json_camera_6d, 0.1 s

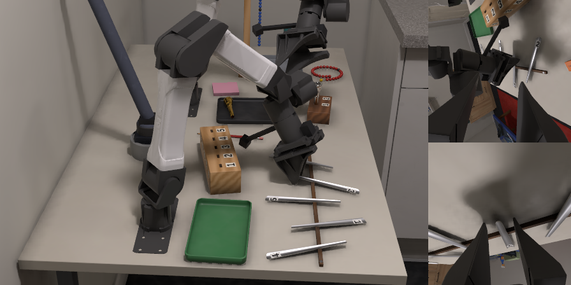R 188 77 1512, 47 85 25, 39 -45 81, 36. L 168 -182 1599, -22 89 -41, 45 46 76, 55. Camera 815, -1 -88 -48
{"right": {"position": [0.188, 0.077, 1.512], "rotation": [-0.792, 0.286, 0.539, 0.386, -0.449, 0.806], "gripper": 0.036}, "left": {"position": [0.168, -0.182, 1.599], "rotation": [-0.864, 0.017, 0.504, 0.453, 0.464, 0.761], "gripper": 0.055}}

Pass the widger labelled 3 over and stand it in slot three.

{"right": {"position": [0.188, 0.078, 1.512], "rotation": [-0.791, 0.288, 0.539, 0.387, -0.447, 0.806], "gripper": 0.021}, "left": {"position": [0.168, -0.182, 1.599], "rotation": [-0.864, 0.017, 0.504, 0.453, 0.464, 0.761], "gripper": 0.055}}
